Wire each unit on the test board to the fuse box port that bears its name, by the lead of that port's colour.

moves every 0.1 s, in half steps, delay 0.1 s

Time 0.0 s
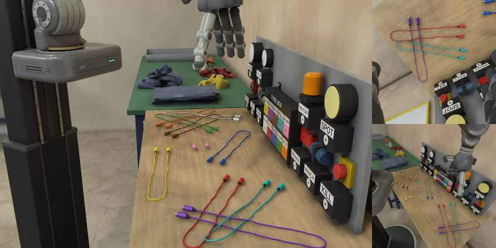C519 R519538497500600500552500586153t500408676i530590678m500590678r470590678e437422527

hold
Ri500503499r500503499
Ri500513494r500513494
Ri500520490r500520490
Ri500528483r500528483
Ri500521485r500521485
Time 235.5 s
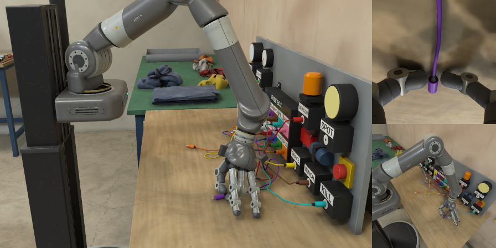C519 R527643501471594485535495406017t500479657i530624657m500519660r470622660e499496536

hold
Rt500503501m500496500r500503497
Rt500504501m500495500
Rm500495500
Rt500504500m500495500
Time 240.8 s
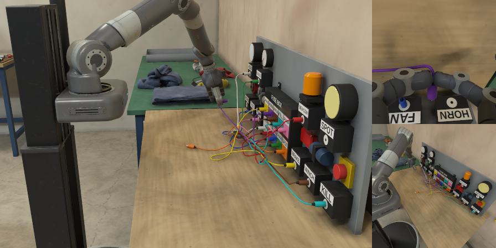C519 R543628698529595513489490599000t500486657i530595676m500508659r470608670e492510614

R551534545503490497500
R543526529503496499500
R533518515
R519510505t500508496m500487493
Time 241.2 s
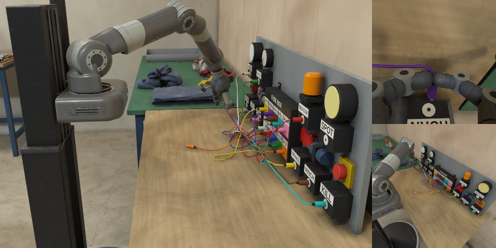C519 R553635707528595516481490598000t500486657i530595676m500508659r470608670e495523619

Rt500505498i500499501m500492496r500499501
Rt500504498m500493497
R500498500501500498500
hold
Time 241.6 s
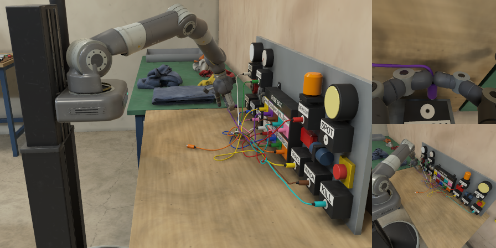C519 R555636708529594516481489598000t500486658i530594677m500509660r470606671e495524619

hold
R509498499
R517498500t500503498i500504498m500495497r500504497
R526498499i500508496r500506496
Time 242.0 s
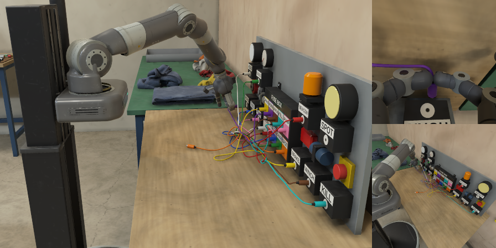C519 R556636708529594516481489598000t500486658i530594677m500509660r470606672e495525619

R532498501499500502500i500509495r500507495
R532498501i500508496r500507495
R528498500
R522498500i500504498r500505496
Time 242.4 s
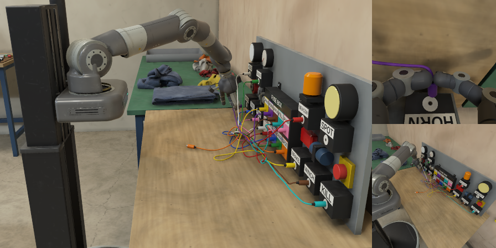C519 R562635708528595516481489598000t500486658i530604672m500509660r470609669e497530619

R518496503
R516494508499500502500
R517490513499500504500i500501499
R524488511499500504500i500502498r500506496
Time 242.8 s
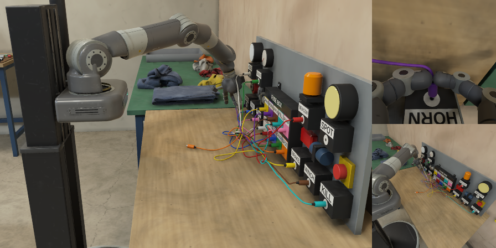C519 R565635709527595515481490598000t500485658i530606671m500509660r470610669e496535621

R528490506i500503498r500507495
R531490503i500504498r500507495
R537488499i500504498r500505496
R539488498t500504499i500503498
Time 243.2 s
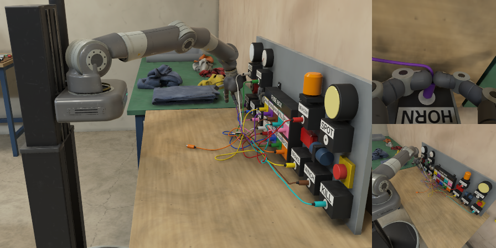C519 R566634711524596515482490598000t500485657i530610668m500509660r470616665e495540624

R537488497i500503498r500502498
R529488496r500503497
R521488495
R513488494i500501499
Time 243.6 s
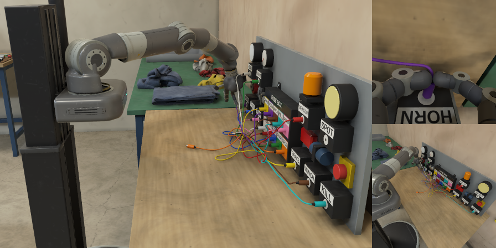C519 R566635711524596515482490598000t500485657i530613666m500509660r470614666e495540623

R508488497
R506492500
hold
R509494499
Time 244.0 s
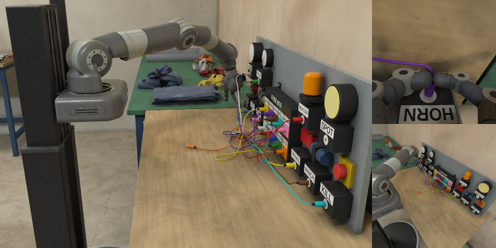C519 R566634710525596515482490598000t500485658i530614665m500509660r470613667e496536622

R506494500
hold
Rt500504498m500495497
R509498499i500499501m500494497r500505496
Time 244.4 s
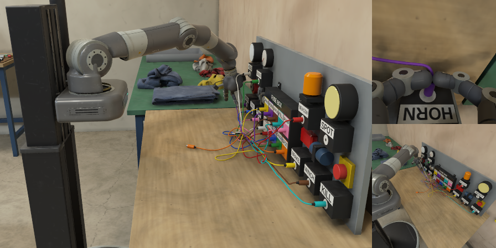C519 R566633710525596515481490598000t500485658i530614665m500508660r470613667e496536622

R513498499t500505497i500497502
R518496498t500506497i500496503m500493496r500504497
R524496498i500496503m500492496r500503498
R528496500t500507496i500496503m500491495r500502499
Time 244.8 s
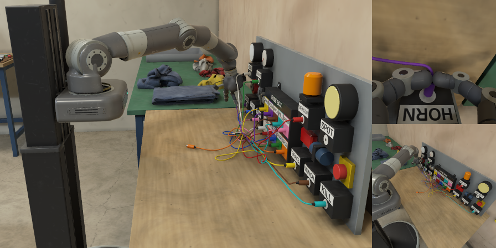C519 R566634710525596515481490598000t500485658i530611667m500508660r470614666e495538623

R532494499t500506497m500493496
R537494497t500504498i500499500m500496498r500501499
R544492497i500503498r500503498
R548492499501498496500i500504497r500504497
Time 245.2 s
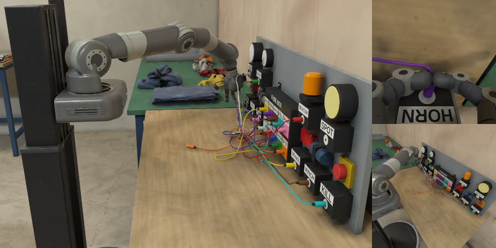C519 R566634710524596515482490598000t500485658i530608669m500508659r470614666e495541624

R548490497i500504497
hold
R536488494
R526488495i500502499r500501499
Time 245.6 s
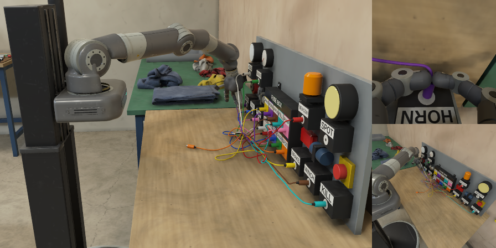C519 R566635711524596515482489598000t500484657i530612666m500507659r470617663e495540624

R515490495
R505490493
R503494497
Ri500499501m500495498
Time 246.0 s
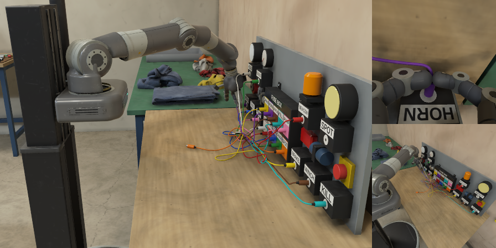C519 R566634710525595515482489598000t500485658i530614665m500508659r470616665e496536622

R504496501t500505498i500497502m500494497r500502498
hold
R504498501t500506497m500492496r500501499
R510500502t500507496i500497502m500492495
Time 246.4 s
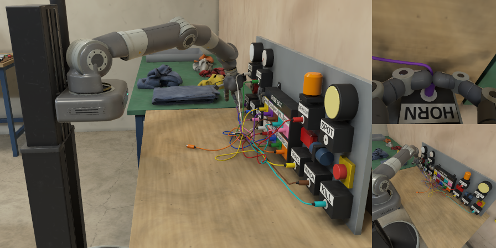C519 R566633710525596515481489598000t500485658i530612667m500508660r470613666e496536622

R516500502i500496502m500491495r500502498
R523498502t500508496i500495503m500490494r500502499
R530498501i500495503r500502499
R536496501t500509495i500496502m500489493
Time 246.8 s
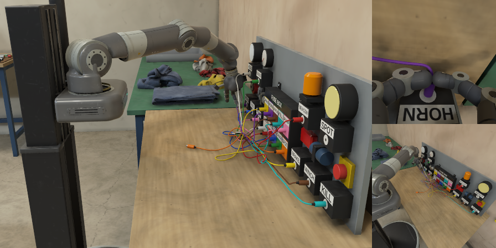C519 R566634710524596515482489598000t500485658i530607670m500507659r470612668e495539623

R542494503t500507497m500492496
R549494501t500505498i500501500m500496498r500502499
R556494500t500505499i500506497r500504497
R558494498i500507496r500505496
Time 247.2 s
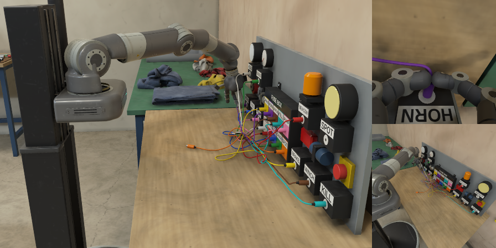C519 R567634711523596515483489598000t500484657i530606671m500507658r470613667e494544625

R556492498i500506496
R507508503500500500500 B500500500
Ri500503498
Ri500502498
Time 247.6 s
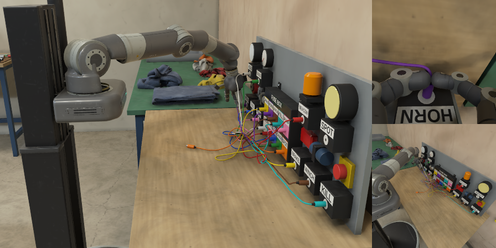C519 R566634711524596514484489598000t500484657i530612667m500506658r470617664e494542625

Rr500499500
R511510504
R507508503i500501499r500498501
hold
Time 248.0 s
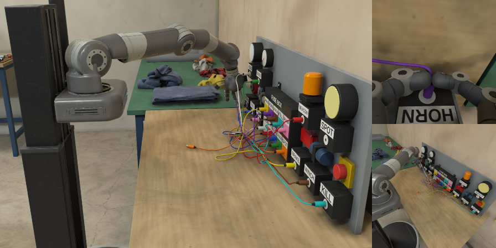C519 R567634711523596514484489598000t500484657i530613665m500507658r470616664e494542625

R504508501
hold
R500508500499498502500
R488508498
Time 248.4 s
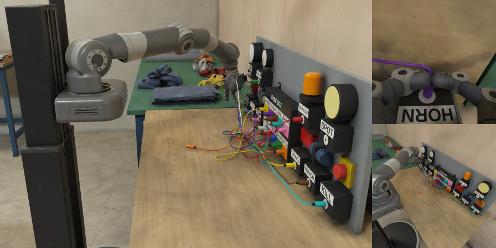C519 R566634711523596515484489598000t500484657i530614665m500507658r470615665e494541624

R474510496500498500500
R460514493499498497500
R450514490500498496500
R445518488500496494500i500500501m500495498r500499501
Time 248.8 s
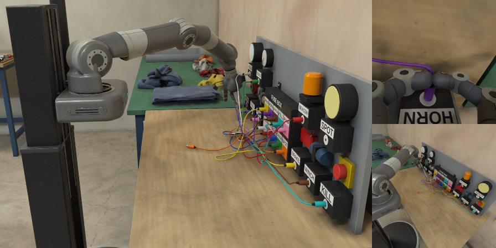C519 R564634709524596515482489598000t500486658i530614665m500508659r470615665e495534622

R447520487500496496500t500504498i500498502m500494497r500498502
R452520492498498499500i500497503m500493497r500496503
Rt500504498i500496503m500492496r500496503
R464518499499500504500t500505497m500491495r500496502
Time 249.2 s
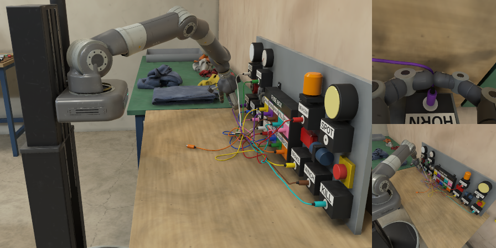C519 R560635707530594516479490597000t500488658i530613667m500507660r470612667e495525619

Rt500506497i500499501m500491495r500496502
Ri500498501m500490494r500496502
Rt500507496i500499500m500489494r500496502
R465518497i500501499m500489493r500497502
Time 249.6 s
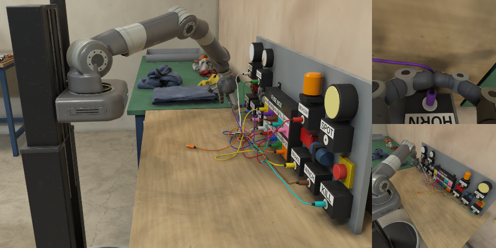C519 R560635708530594516479490597000t500488658i530610669m500507660r470607669e495525619

R471516498t500503497i500506496m500494495r500503498
R479514499t500496499i500511492m500504499r500513492
R481512499t500492500i500512490m500510500r500518487
R483510500t500491501i500510492m500512501
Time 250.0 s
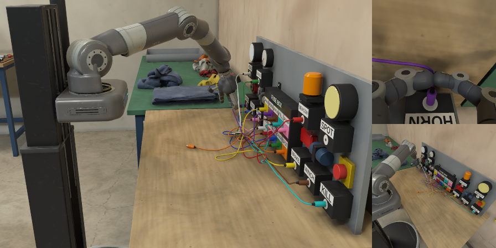C519 R560635707529594516479490597000t500488657i530615665m500508659r470611668e495526619

R487504501t500491501m500508501r500508494
R485504499
R484498496t500494501
R485488494
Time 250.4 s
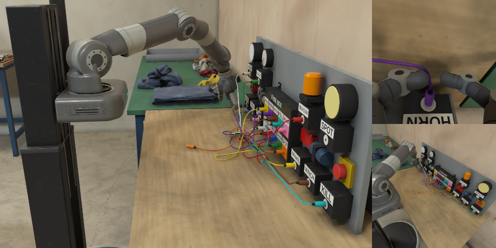C519 R559635708528595516479490597016t500479657i530625657m500518660r470625657e495526620

R481472495
R472458496
R460442498t500499500
R454436498t500502500
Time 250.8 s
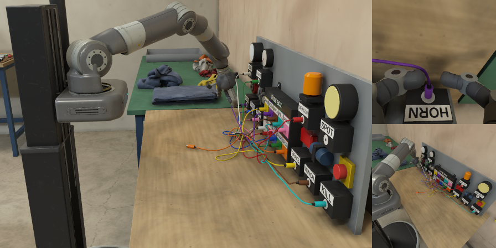C519 R556628707528595516479490597020t500476658i530625657m500518660r470624658e493517618

R471456498t500503500
hold
hold
hold
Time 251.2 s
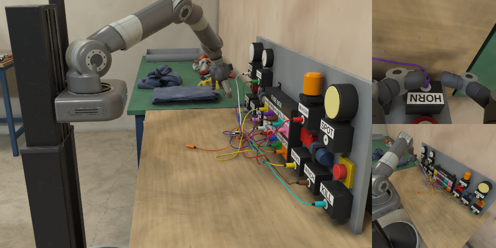C519 R551620707528595516479490597017t500478658i530625657m500518660r470624658e491511617

hold
R489478496
R476456491500502500500e493462485
R464438482499514502500
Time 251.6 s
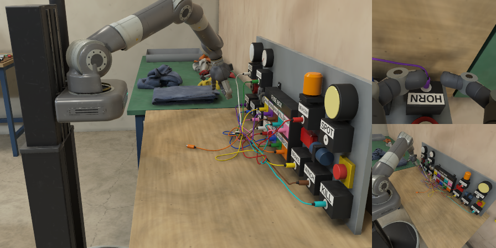C519 R550619707528595516480490597017t500479658i530625657m500518660r470624658e491510616

R456434470499528504500
R452436463498540506500
R450440456498546510500
R452448452501550515500
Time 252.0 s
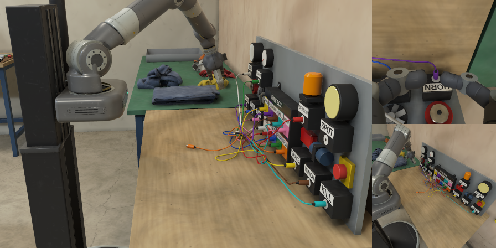C519 R541605701529595510498490599017t500479658i530625657m500518660r470624658e485496612

R455454449502552518500
R456458447504552518500
R458460446504552518500
R461464445506554519500
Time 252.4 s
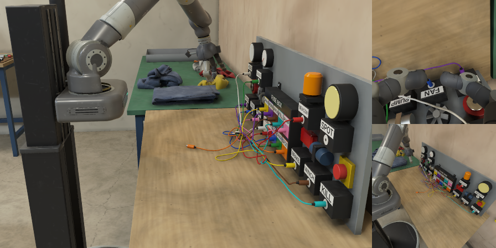C519 R530595690520598503537489592017t500479658i530625657m500518660r470624658e479485606

R464470444508556518500
R471480442507558511500
R474490439505562508500
R482498440502562505500
